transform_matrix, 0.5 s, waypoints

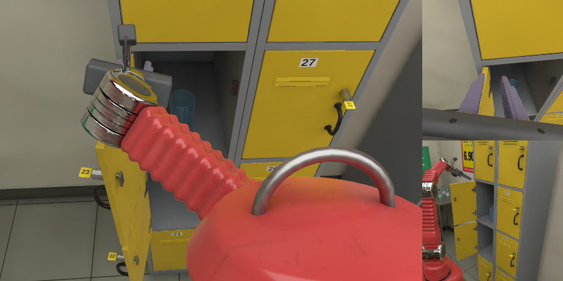R 541 302 888, 87 -1 -50, -13 -97 -20, 32. Camera -52 247 1410, 61 -11 -78, -9 -99 7
matrix: 0.481 -0.127 0.868 0.541 -0.234 -0.972 -0.012 0.302 0.845 -0.197 -0.497 0.888; gripper: 0.032

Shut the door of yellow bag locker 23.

matrix: 0.401 -0.330 0.855 0.487 -0.379 -0.909 -0.174 0.403 0.834 -0.254 -0.489 0.871
